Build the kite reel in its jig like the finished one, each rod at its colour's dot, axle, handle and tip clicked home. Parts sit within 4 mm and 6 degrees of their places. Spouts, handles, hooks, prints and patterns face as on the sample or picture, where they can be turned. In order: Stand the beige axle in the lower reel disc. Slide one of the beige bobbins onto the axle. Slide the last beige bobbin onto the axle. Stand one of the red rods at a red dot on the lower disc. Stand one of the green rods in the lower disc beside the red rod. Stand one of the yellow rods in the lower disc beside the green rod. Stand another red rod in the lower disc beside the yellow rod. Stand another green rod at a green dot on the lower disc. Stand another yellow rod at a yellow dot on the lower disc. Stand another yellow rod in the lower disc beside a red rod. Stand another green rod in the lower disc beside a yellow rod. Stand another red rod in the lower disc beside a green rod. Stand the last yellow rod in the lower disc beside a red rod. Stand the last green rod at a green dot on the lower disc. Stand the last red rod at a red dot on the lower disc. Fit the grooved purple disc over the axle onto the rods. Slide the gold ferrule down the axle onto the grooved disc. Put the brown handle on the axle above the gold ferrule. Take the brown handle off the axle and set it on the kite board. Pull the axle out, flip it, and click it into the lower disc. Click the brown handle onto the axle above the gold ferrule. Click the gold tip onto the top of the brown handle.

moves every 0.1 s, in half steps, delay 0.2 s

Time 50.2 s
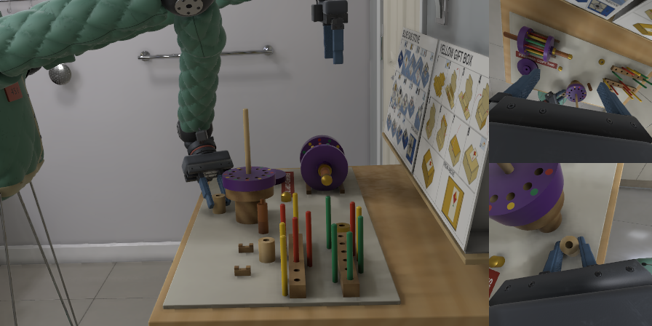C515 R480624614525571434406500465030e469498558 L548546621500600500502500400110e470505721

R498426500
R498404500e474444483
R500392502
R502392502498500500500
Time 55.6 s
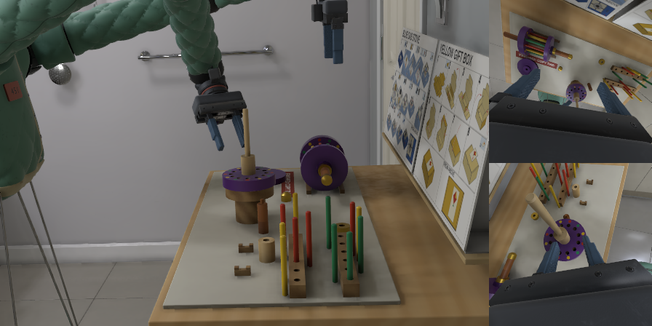C515 R486588604526575439408500460045e450476531 L548545621500600500502500400110e471504721

R481532407526480515500e426556350
R495532405526480517500e415558357
R507526408524480517500e409562368
R517524407524480517500e408568380
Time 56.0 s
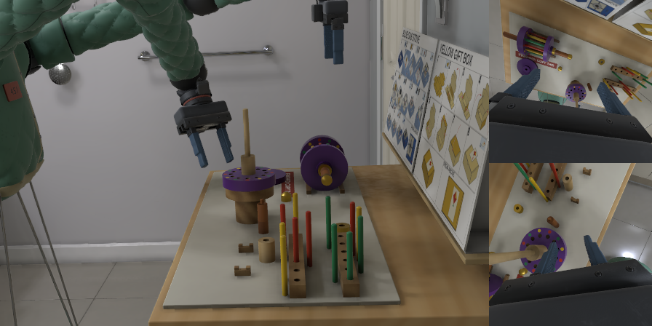C515 R480595585525588459415500448051e433486498 L548546620500600500502500400110e471505721

R527522411524480517500e416572399
R537520412524480519500e424596408
R544518417522480521500e441614424
R552522418521478523500e460612447
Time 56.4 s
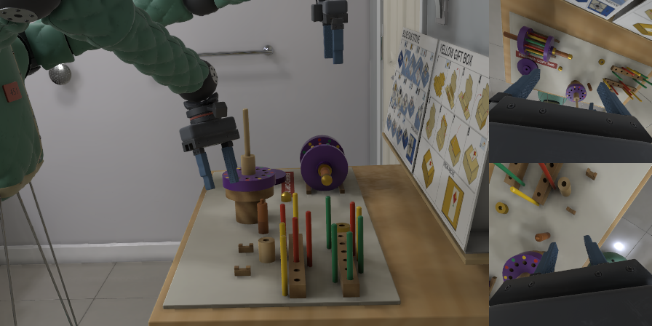C515 R485600565517596480424500435051e412502474 L548545621500600500502500400110e470505722

R558524422520480521500e481578472
R556532436514484516500
R550540452509490511500
R531540474503494504500
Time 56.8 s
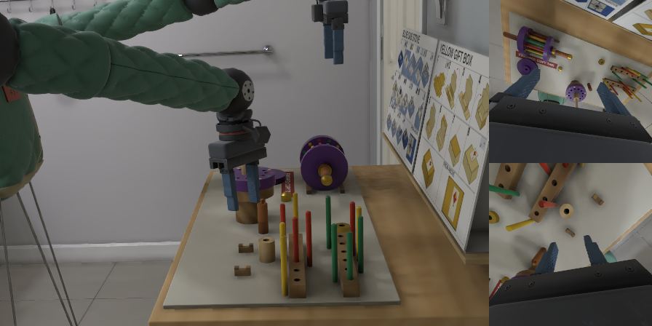C515 R497606547503600497434500425051e405518466 L548546621500600500502500400110e470505722

R513532490
R502516498
hold
hold
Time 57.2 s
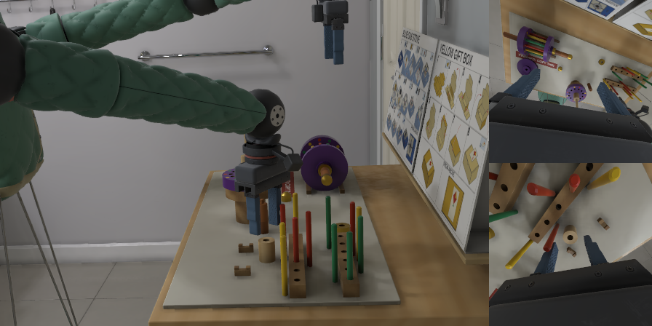C515 R503614542500600500437500423051e407521467 L548546621500600500502500400110e470505722

hold
hold
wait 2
R498494504
hold
